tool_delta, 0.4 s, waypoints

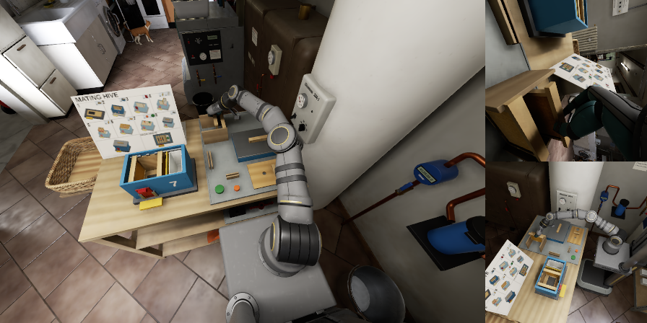R -144 554 681, -14 82 56, -97 0 -23, 6, tips 13 25 104, 13 51 106, 5 37 57. Base. Camera 695, 0 82 58, 100 0 0

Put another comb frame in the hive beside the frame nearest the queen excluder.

R459504437500500500494t501512496i502489496m500500497 B500500500
